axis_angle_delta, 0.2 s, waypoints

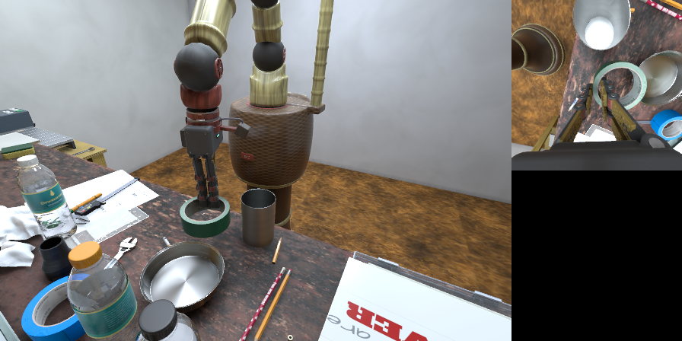R 626 185 996, 0 0 -100, 91 41 0, 15. Camera 985 531 1321, -75 -47 -47, -53 85 0

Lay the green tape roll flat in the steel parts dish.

position: 4.8 2.2 0.1; rotation: 0.02 -0.01 -1.00 5.5; gripper: 0.0
